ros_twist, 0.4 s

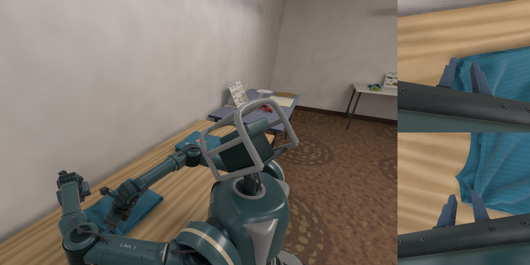R 475 234 866, 43 23 -87, 46 -89 0, 27. L 709 246 867, 48 -17 -86, -33 -94 0, 27. Base. Camera -116 482 1530, 52 -74 -43, -82 -58 1

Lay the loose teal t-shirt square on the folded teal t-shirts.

right_twist: {linear: {x: 0.012, y: -0.057, z: 0.094}, angular: {x: -0.03, y: 0.07, z: -0.10}}
right_gripper: {position: 0.031}
left_twist: {linear: {x: -0.010, y: -0.053, z: 0.093}, angular: {x: 0.00, y: 0.00, z: 0.07}}
left_gripper: {position: 0.031}
cmd_vel: {linear: {x: 0.000, y: 0.000}, angular: {z: 0.000}}
